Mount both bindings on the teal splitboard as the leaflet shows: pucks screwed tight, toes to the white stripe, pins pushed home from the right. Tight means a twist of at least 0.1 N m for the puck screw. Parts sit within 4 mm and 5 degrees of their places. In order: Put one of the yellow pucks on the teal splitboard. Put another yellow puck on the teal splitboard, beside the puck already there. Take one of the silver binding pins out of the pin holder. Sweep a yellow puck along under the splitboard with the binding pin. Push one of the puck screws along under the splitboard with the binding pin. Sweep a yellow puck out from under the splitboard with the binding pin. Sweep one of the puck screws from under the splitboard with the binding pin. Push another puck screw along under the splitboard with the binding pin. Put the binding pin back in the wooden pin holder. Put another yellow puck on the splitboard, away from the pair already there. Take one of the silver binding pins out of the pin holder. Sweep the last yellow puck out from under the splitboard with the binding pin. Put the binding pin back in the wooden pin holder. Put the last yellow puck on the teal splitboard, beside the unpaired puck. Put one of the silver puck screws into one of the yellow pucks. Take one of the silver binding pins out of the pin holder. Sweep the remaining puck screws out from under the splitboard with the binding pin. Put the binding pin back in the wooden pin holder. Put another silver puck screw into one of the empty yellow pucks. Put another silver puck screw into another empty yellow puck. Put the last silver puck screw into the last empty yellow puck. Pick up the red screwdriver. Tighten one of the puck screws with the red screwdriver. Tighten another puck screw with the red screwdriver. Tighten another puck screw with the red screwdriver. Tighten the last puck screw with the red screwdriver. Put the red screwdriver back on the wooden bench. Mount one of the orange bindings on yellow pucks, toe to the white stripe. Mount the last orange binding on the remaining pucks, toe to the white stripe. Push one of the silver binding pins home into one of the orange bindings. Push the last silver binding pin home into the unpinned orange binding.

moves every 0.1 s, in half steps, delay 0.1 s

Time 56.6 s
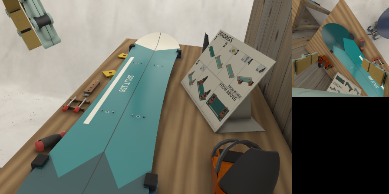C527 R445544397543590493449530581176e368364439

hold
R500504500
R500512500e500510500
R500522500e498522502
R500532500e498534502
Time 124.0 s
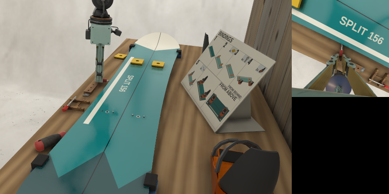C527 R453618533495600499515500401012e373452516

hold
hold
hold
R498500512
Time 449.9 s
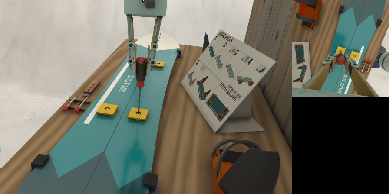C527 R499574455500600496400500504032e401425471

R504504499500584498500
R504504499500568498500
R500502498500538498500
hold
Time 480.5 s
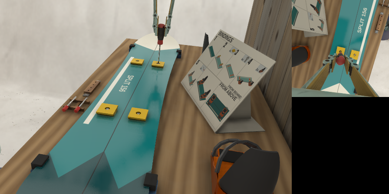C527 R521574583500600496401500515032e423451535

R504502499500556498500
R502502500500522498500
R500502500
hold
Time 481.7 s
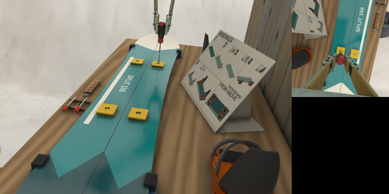C527 R521572583500600495400501506032e422451534

R496498499500420500500
R496500497500418500500
R496500497500418500500
R496498497500420500500
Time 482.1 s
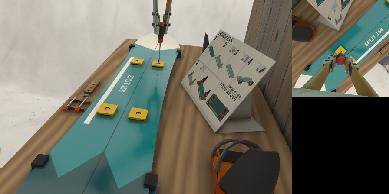C527 R521572583503600496415501447032e419448534

R496498497500420502500
R499498496500420502500
R499500496500422500500
R499500496500422500500
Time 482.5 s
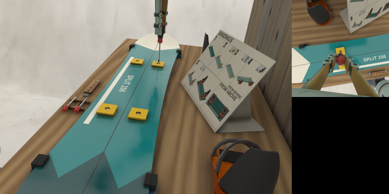C527 R520572582504600498460500408032e418446532

R499500496500422500500
R501500496500420500500
R501498494500420500500
R503498494500422500500
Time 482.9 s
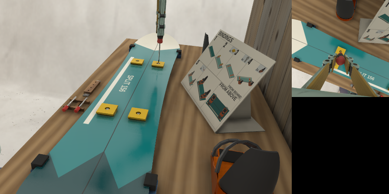C527 R520572581504600502525500403032e418445530

R503500496500422500500
R502500498500422500500
R503500496500420500500
R503500496500422500500
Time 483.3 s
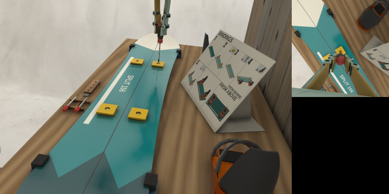C527 R520572580503600504569500428032e418445529

R504500499500422500500
R504500501500422500500
R504500499500420500500
R504500499500418500500
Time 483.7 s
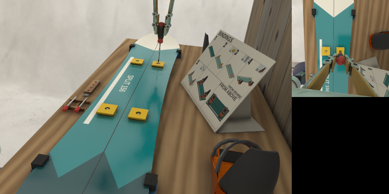C527 R521572580501600505598500479032e420447529

R506500501500418500500
R504500501500418500500
R504498501500418500500
R504498503500418498500
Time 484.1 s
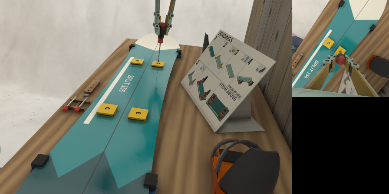C527 R522572580498600504592501539032e423449529

R504502503500418500500
R504500503500418500500
R504508503500440500500
R500516502
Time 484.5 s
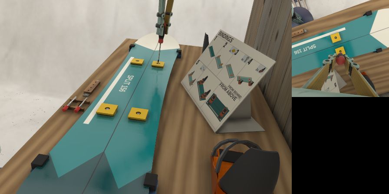C527 R523572580496600502553500585032e425451530

R498516500500520498500
R496506497500558498500
R497502495500578500500
R498502498500584502500
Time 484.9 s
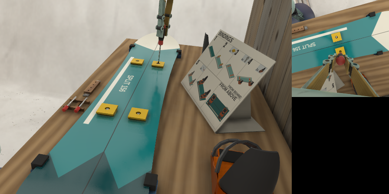C527 R522574580497600503560500580032e424451530

R496502497500582502500
R494502499500582500500
R496502499500580500500
R496502499500580502500
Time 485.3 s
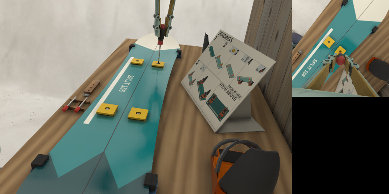C527 R522574580499600504595500530032e422449529

R498502500502580502500
R496502501502580500500
R496502501500580500500
R495502503500578500500
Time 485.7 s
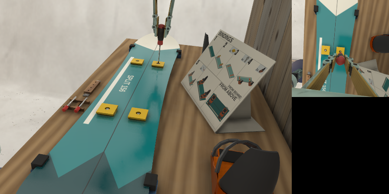C527 R521574580501600505596500471032e420447529

R497502504502578500500
R497502504502578502500
R499502504502578502500
R497502504502578500500
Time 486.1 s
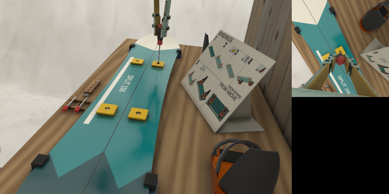C527 R520574580504600503564500423032e419446529

R497502504502578500500
R499502506502578500500
R501502504502578502500
R501502504502578500500
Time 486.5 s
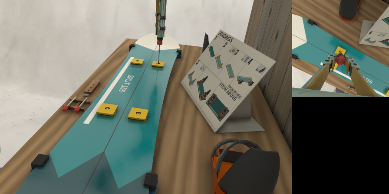C527 R520574581505600500511500401032e418446531

R501502504502578500500
R501502504502580498500
R501502504502582500500
R503502505502582498500
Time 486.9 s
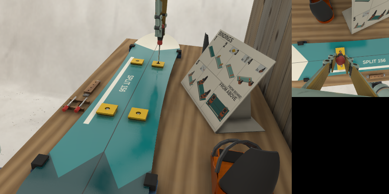C527 R520574582504600498454500411032e419447533

R503502505502580500500
R504502503502580498500
R504502503502582498500
R504502503502582498500
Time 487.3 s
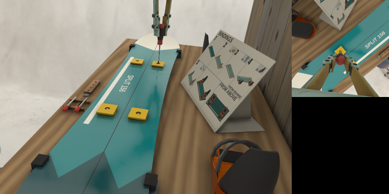C527 R521574583502600496411500453032e421450534

R506502501500582500500
R506502501502584498500
R504502499500584498500
R504502499500582498500
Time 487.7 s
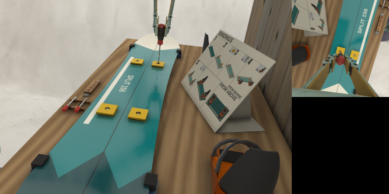C527 R521574583499600495401500514032e423452535

R504502499500560498500
R502502498500526498500
hold
hold
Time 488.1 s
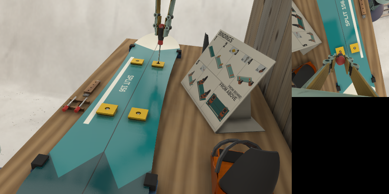C527 R522574582498600496416500553032e424453535

R500492500500486500500
R500484502500470500500
R498484502500446500500
R495492503498426500500
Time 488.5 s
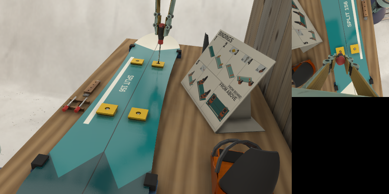C527 R522573583498600496410500544032e424453535

R496500501498418500500
R494498501500416500500
R494498497500416500500
R496498497500418500500
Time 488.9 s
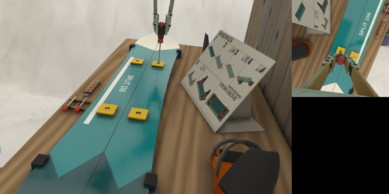C527 R521572583501600495401500488032e421450535

R496500497500420500500
R496500497500420500500
R496498497500418500500
R496498497500418500500
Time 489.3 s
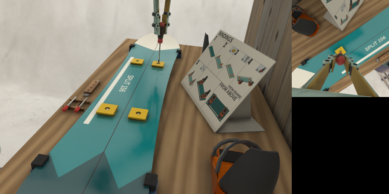C527 R520572582504600497431500428032e418447533

R497500495500420502500
R499500496500422502500
R499500496500422500500
R499498496500424500500
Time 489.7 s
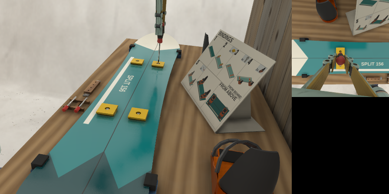C527 R520572582505600499477500403032e418446532

R501498494500424500500
R503500494500422500500
R503500494500422500500
R503498496500422500500
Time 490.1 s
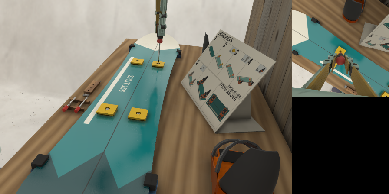C527 R520572581505600502534500406032e417445530

R503498496500422500500
R503500496500422500500
R502502498500428500500
R502510500500454500500
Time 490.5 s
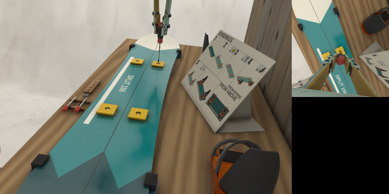C527 R520572580503600504580500440032e418445528

R500518500500488500500
R498516500500530500500
R496506501500562500500
R495502503500576500500
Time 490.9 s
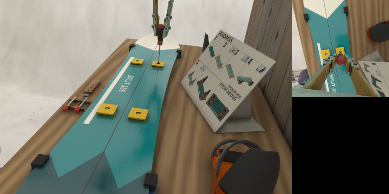C527 R520574580503600504583500444032e419446529

R497502504500578500500
R497502504500576500500
R497502504502576500500
R499502504502578500500
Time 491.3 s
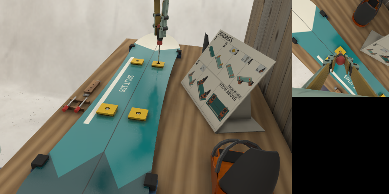C527 R520574581505600502545499411032e418445530

R499502504502578502500
R501502504502578502500
R501502504502576500500
R501502504500578500500
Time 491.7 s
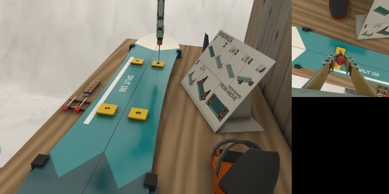C527 R520574581505600499488500401032e418446532

R501502504500580500500
R501502504500580500500
R502502502502558500500
R502502502502526500500
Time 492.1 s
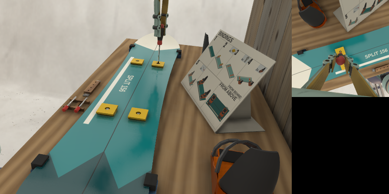C527 R520574582504600496435500424032e419448534

R500502500
R500502500500500500500
hold
hold
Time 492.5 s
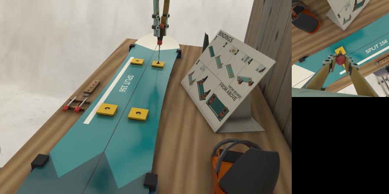C527 R520574582504600496426500432032e419448534

R500502500502504500500
R502502500502532500500
R504502503500564500500
R504502503500578500500
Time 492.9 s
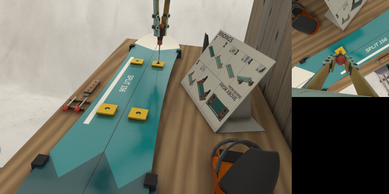C527 R520574582503600496420500440032e420449534

R504502503500582498500
R502502500502568498500
R502502500502536500500
hold
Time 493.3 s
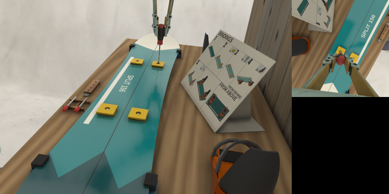C527 R521574583501600495400500490032e422451535

hold
R500496500
R500488500500502500500
R500478500
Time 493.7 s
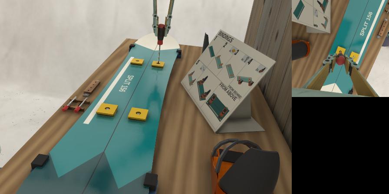C527 R521574583501600495400500494032e422451535

R498468502500498500500
R494460501500478500500
R489466502500452502500
R488492502499432504500
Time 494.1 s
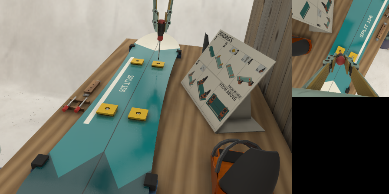C527 R520569583501600496401501483032e420449534

R486498502499422506500
R484498501501418506500
R484500501501418506500
R484500499501420506500
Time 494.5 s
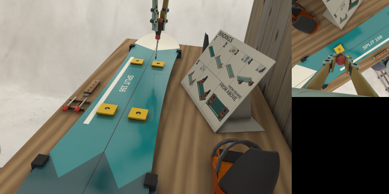C527 R517568583500600496427497432032e418447534

R484500501501420506500
R486500502501418504500
R486498502501418504500
R484498501501418504500
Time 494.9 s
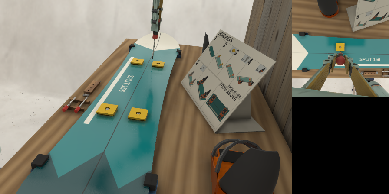C527 R514568584499600497479496402032e417446533

R484498501501418504500
R484498501501418504500
R484498501503418505500
R484500501503418505500
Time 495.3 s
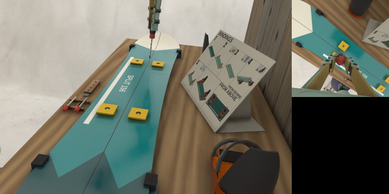C527 R510568584498600497539498408032e415444533

R484498501503420505500
R484498501502420502500
R484498501502418502500
R484498501504418503500
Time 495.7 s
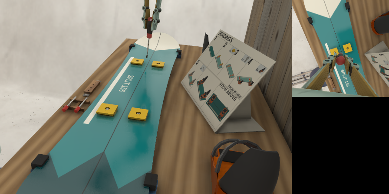C527 R507568584498600498585501447032e413442532

R486498502503418505500
R485498504503418505500
R483498503504418503500
R484498501504418503500
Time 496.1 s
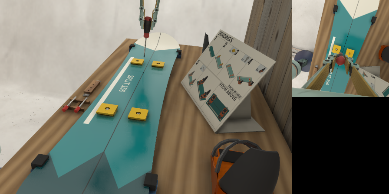C527 R504568585496600498600504506032e411441532

R484498501504418501500
R486500502504418503500
R484498501504420503500
R484498501506420503500
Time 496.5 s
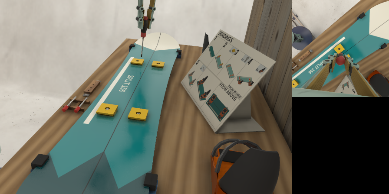C527 R500567585496600499573504568032e408439532

R484500501506418503500
R486502502504420501500
R486508502504428501500
R490512500504448501500
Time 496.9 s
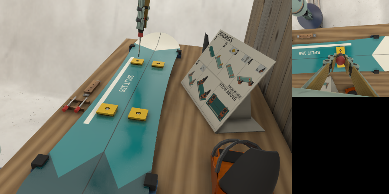C527 R497568586496600500530502595032e407438531

R496514499
R500510500500496502500
hold
R500500500500500500500
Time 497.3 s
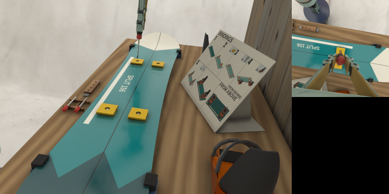C527 R496570586495600500514501599032e407438532

hold
hold
R500498500500498500500
hold
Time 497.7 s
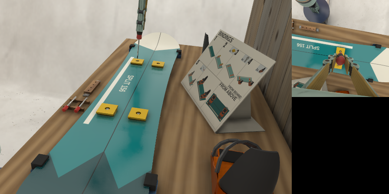C527 R496570586495600500514500599032e407438531

hold
hold
R500516500
R500528502498506498500
R500524500498536498500
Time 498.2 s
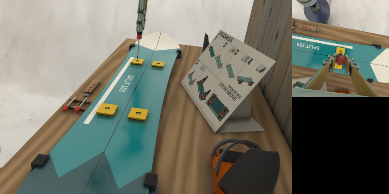C527 R496571586495600500513500599032e407438532

R498506498500568498500
R499506494502584500500
R499506496500584500500
R498504498500584500500
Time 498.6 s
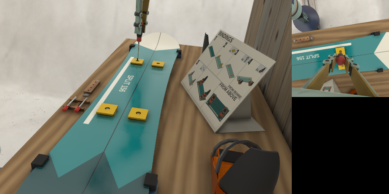C527 R496573585496600502558500581032e406437530

R496504497500584500500
R496506497500584500500
R496506499500584500500
R496506501500582500500
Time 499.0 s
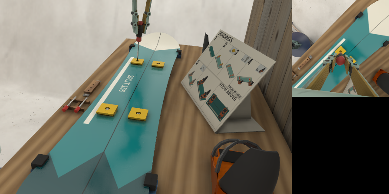C527 R495573584498600504592500540032e405436529

R496506501500580500500
R494504499502580500500
R496504501502580500500
R496504501502580502500
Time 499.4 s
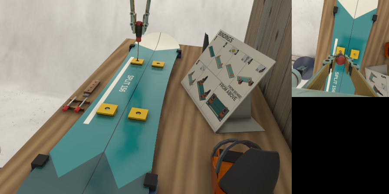C527 R494574584501600504598500481032e403434529

R497504504500578502500
R498504502502578502500
R496504501502578500500
R495504503502578500500
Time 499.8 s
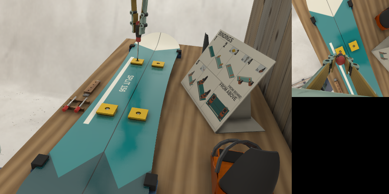C527 R493574585503600503571500429032e401433529

R497504506502576502500
R499504506502576502500
R499504504502578502500
R499504504502578500500
